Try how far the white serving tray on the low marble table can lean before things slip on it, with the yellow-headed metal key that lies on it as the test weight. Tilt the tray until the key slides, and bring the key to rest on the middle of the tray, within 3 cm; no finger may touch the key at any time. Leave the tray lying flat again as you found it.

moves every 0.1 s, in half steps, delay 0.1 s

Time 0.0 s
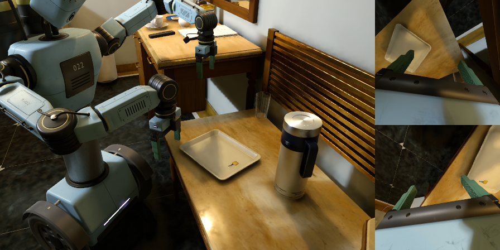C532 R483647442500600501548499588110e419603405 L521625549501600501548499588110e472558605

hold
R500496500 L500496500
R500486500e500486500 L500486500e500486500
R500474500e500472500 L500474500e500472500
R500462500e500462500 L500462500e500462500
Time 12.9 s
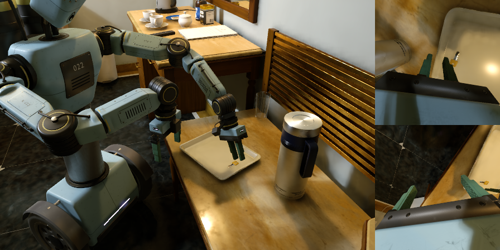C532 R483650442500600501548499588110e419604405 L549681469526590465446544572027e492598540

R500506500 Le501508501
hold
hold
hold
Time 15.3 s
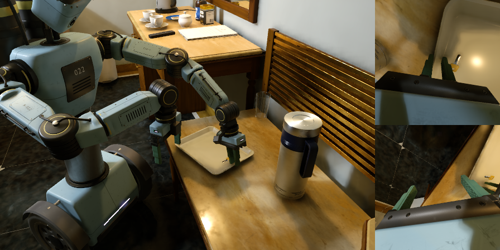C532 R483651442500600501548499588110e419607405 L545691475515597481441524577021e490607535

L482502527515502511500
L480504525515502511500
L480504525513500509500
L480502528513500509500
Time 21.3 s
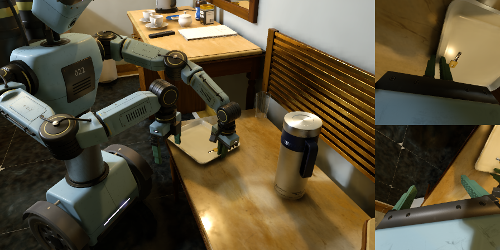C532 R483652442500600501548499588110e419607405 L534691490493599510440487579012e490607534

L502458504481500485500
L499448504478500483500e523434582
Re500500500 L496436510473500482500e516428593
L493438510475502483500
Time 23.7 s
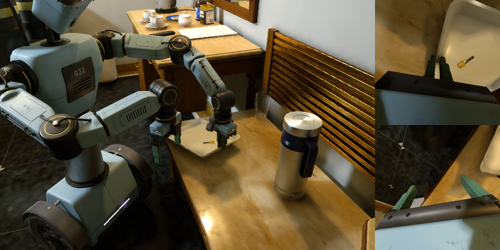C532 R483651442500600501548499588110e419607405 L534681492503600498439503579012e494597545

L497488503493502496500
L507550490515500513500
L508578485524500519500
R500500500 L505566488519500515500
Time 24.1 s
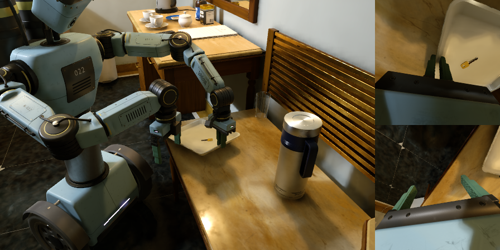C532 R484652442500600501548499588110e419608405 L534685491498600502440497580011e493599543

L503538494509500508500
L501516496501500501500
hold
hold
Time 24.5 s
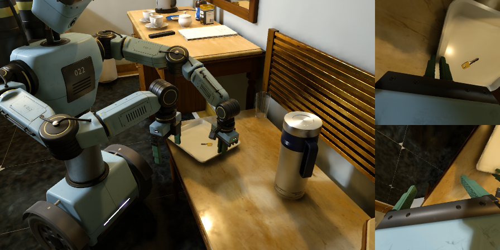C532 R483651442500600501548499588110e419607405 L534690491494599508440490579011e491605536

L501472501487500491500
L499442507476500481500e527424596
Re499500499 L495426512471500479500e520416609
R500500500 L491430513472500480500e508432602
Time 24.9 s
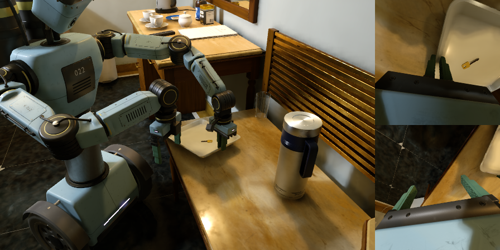C532 R483651442500600501548499588110e419608405 L534682491503600498440503580011e494597545

L496480504490500493500e503482532
Re500502500 L505544491513500512500e496540445
L509578484525500520500e487570400
L508572488522500517500
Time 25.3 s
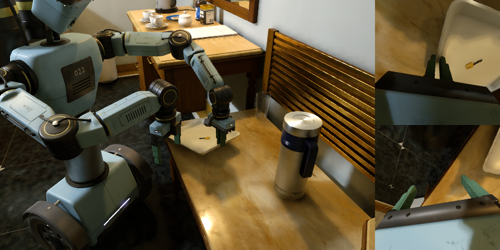C532 R483652442500600501548499588110e419608405 L533682491501600499440501580011e494593550

L504544493512500508500
L501520496
hold
L501502499497500497500
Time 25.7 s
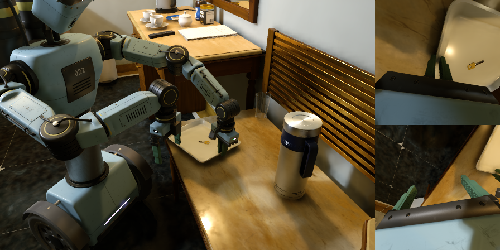C532 R483651442500600501548499588110e419608405 L534690491494600508440490579011e491605536

L501502499499500499500
L503508497500500500500
L503514497501500501500
L501512499501500501500
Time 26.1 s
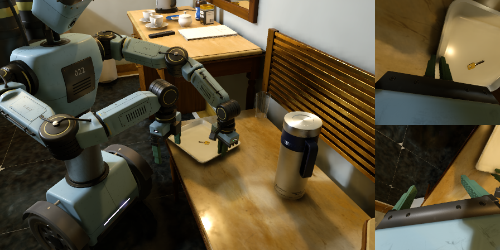C532 R483651442500600501548499588110e419608405 L534691490492599510440487579011e490607533

L501506499
hold
hold
L501504499499500499510
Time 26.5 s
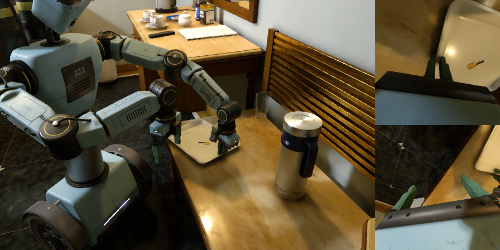C532 R483651442500600501548499588110e419608405 L534692490492599511440487579011e489608532

L503504497497500497500
L508504491494500495500
L513498485491500492500
L517496478487500491500
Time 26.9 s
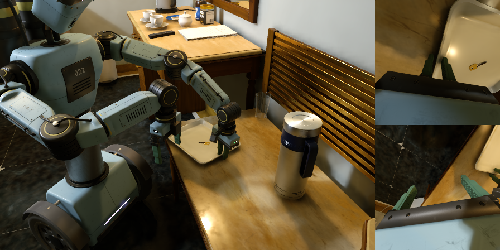C532 R483651442500600501548499588110e419608405 L535692489494599508440490579021e489608532

L521498473485500489500
L520498472484500488500
L520498472485500489500
L521498473485498489500
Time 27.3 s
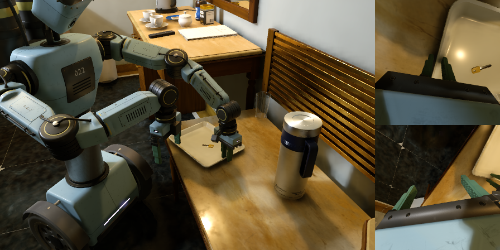C532 R483651442500600501548499588110e419608405 L540692483503600496440505580021e490608533

L520498472485498489500
L518498473485500489500
L520498475485500489500
L518500473485500489500
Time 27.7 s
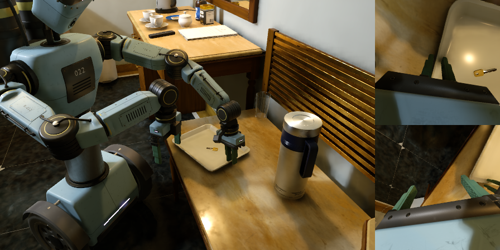C532 R483651442500600501548499588110e419608405 L544691477511598485440519578021e490608534

L518500473487500488500
L518500473487500488500
L518500473484500488500
L519500476484500488500
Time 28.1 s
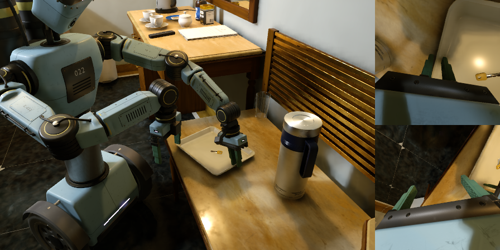C532 R483651442500600501548499588110e419608405 L548691472519595476442530576021e489609534

L519502476485500489500e497504495
L516502479488500492500
L510502482491500495500
L505502491496500496500
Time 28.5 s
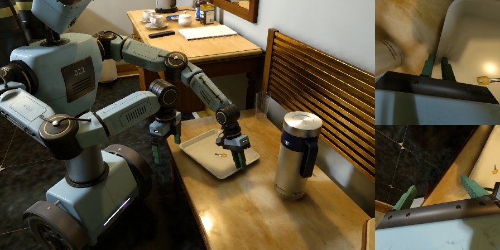C532 R483651442500600501548499588110e419607405 L552690467525591467445542572021e489610533

hold
hold
hold
hold
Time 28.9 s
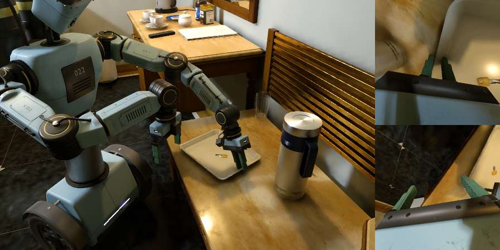C532 R483651442500600501548499588110e419607405 L552690466527590465446544572021e489611533

L501502501500500500507
hold
hold
hold
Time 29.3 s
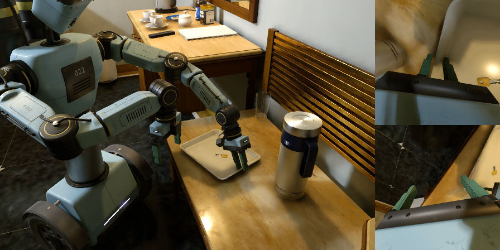C532 R483651442500600501548499588110e419607405 L552691467527590465446544572028e489611533

L497490503
L493474507
L493454510
L495436509
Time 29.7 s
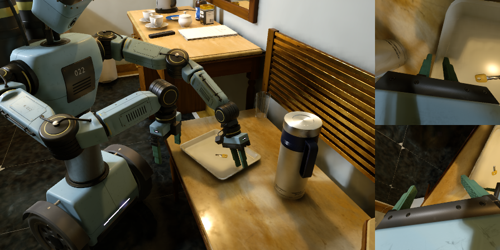C532 R483651442500600501548499588110e419607405 L551685468527590465446544572028e491605538

L497428506
L500424500
L501430496
L503444494e502466504
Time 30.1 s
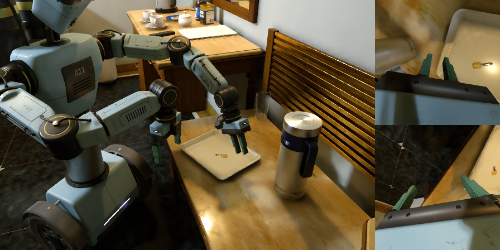C532 R483651442500600501548499588110e419607405 L551669468527590465446544572028e493595543

L503466497e499476499
L503484497
hold
L500500500
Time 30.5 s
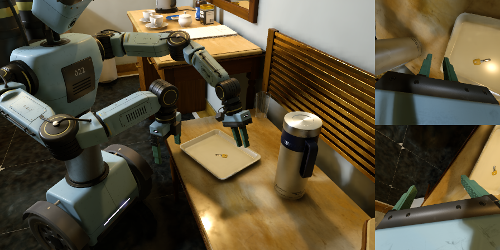C532 R483651442500600501548499588110e419608405 L551664468527590465446544572028e493592542

hold
hold
hold
hold
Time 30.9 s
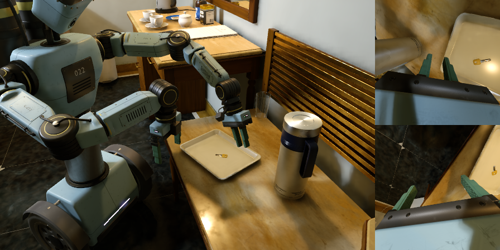C532 R483651442500600501548499588110e419608405 L551664468527590465446544572028e493592542

L497500500
hold
hold
hold
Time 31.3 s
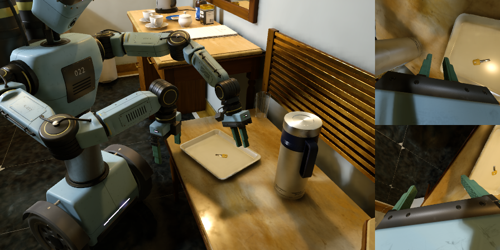C532 R483651442500600501548499588110e419608405 L551664468527590465446544572028e493592543

hold
hold
hold
hold
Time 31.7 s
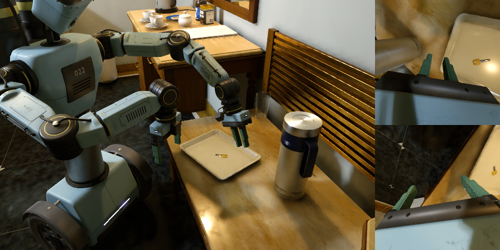C532 R483651442500600501548499588110e419608405 L551664468527590465446544572028e493592543

hold
hold
hold
hold
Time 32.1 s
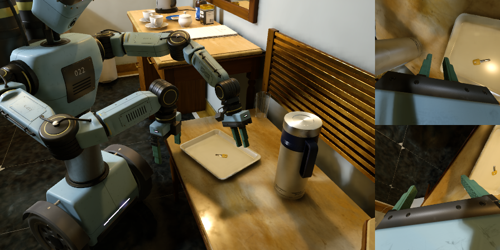C532 R483651442500600501548499588110e419608405 L551664468527590465446544572028e493592543

hold
hold
hold
hold
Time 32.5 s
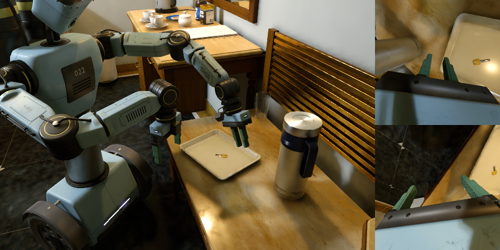C532 R483651442500600501548499588110e419608405 L551664468527590465446544572028e493592543

done
